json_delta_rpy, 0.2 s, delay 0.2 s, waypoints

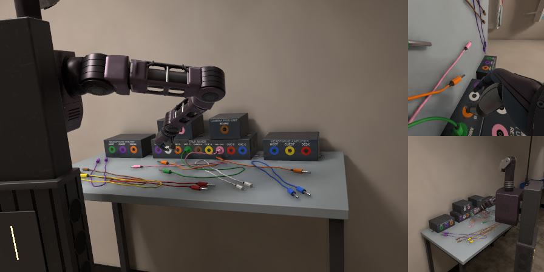R 465 -248 63, 70 -21 -69, 28 96 0, 15, tips 13 20 104, 13 59 106, 5 37 62, -8 34 56, -18 33 49. Base. Camera -843 -547 363, 97 12 -19, 10 -99 -8

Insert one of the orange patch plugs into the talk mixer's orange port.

{"arm": {"position": {"x": -2.2, "y": 1.8, "z": 0.0}, "rotation": {"roll": 0.0, "pitch": 0.1, "yaw": 0.0}, "grip": 0.20, "thumb": {"thumb_x": 0.4, "thumb_y": -1.3, "thumb_z": 0.0}, "index": {"index_x": 0.0, "index_y": 0.4, "index_z": -0.4}, "middle": {"middle_x": 0.0, "middle_y": 0.2, "middle_z": -0.8}, "ring": {"ring_x": 0.0, "ring_y": -0.3, "ring_z": -0.9}, "little": {"little_x": 0.6, "little_y": 0.1, "little_z": -0.9}}, "base": {"forward": 0.4, "left": 0.0, "turn_left": 0.0}}
